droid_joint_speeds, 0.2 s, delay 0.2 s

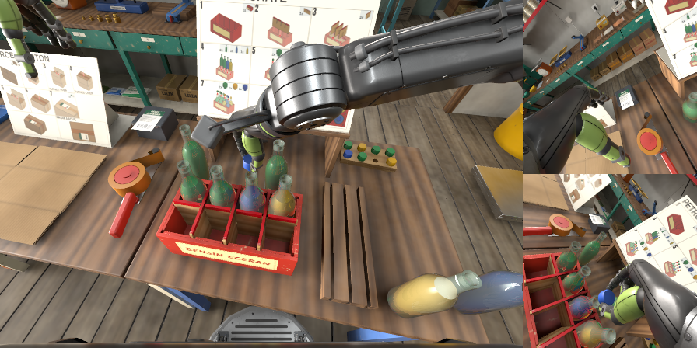R joints 118 25 -99 124 75 -66 77, 382 25 286, 0 1 -100, 87 50 1, 13, tips 15 27 124, 15 65 125, 6 45 62, -10 43 56, -22 41 51. L joints 106 63 -70 87 80 -91 23, 522 389 416, 0 -1 -100, -100 -1 0, 96, tips 15 12 123, 21 -106 124, 4 -106 125, -13 -107 122, -28 -104 102. Torso joints 458. Base. Head 0 52. Camera 99 3 600, 62 0 -79, 0 -100 0

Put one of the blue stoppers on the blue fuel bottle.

[-0.04, -0.02, -0.11, 0.03, -0.14, 0.06, 0.09, 1.00, 0.000, 0.000, 0.000, 0.000, 0.000, 0.000, 0.000, 0.000, 0.000, 0.000, 0.000, 0.000, 0.000, 0.000, 0.000, -0.01, 0.00, 0.00, 0.00, 0.00, 0.01, 0.00, 0.00, 0.000, 0.000, 0.000, 0.000, 0.000, 0.000, 0.000, 0.000, 0.000, 0.000, 0.000, 0.000, 0.000, 0.000, 0.000, 0.003, 0.000, 0.000, 0.00, 0.00, 0.00]
